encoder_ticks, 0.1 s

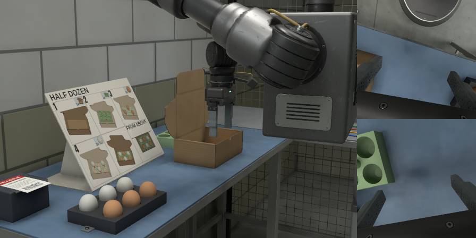R joints 83 66 -79 72 -78 -5 -86, 559 -589 956, 26 1 -97, 3 -100 0, 110. L joints 116 -13 -102 119 -62 14 -137, 312 -54 1013, 0 0 -100, 0 100 0, 110. Torso joints 757. Base. Camera -133 1169 1308, 42 -88 -20, -90 -43 0
2987,2797,1144,2872,1164,1991,1064,110,3372,1901,886,3408,1346,2203,490,110,757,0,0,2048

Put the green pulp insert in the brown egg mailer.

3027,2735,1080,2834,1184,2003,1093,100,3369,1904,883,3408,1347,2202,487,110,757,0,0,2048
